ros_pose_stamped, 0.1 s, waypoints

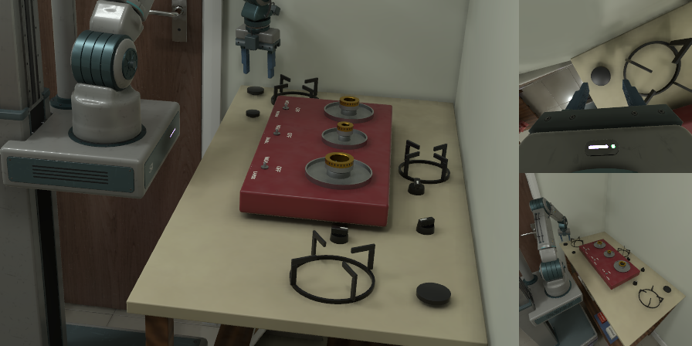R 311 549 890, 4 10 -99, 95 -32 1, 63. Base. Camera 597 -1652 1627, -11 90 -42, 99 14 3
pose: {position: {x: 0.3111, y: 0.5486, z: 0.8900}, orientation: {x: -0.812, y: -0.582, z: -0.047, w: 0.030}}
gripper: {position: 0.0625}
base: {forward: 0.0000, left: 0.0000, turn_left: 0.000}

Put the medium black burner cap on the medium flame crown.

pose: {position: {x: 0.3050, y: 0.5545, z: 0.8804}, orientation: {x: -0.800, y: -0.596, z: -0.053, w: 0.036}}
base: {forward: 0.0001, left: 0.0000, turn_left: 0.000}
